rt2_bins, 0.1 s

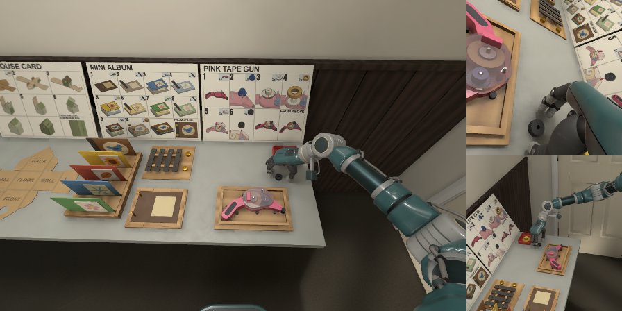R 555 -172 25, -1 1 -100, 43 90 0, 46, tips 15 16 124, 24 78 126, 6 77 125, -10 40 66, -21 39 59. Base. Head 0 52. Camera 129 -4 684, 61 0 -79, 0 -100 0

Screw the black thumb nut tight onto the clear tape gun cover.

0 128 128 125 128 128 128 144 128 132 128 128 126 128 128 127 128 128 128 128 128 128 128 128 128 128 128 128
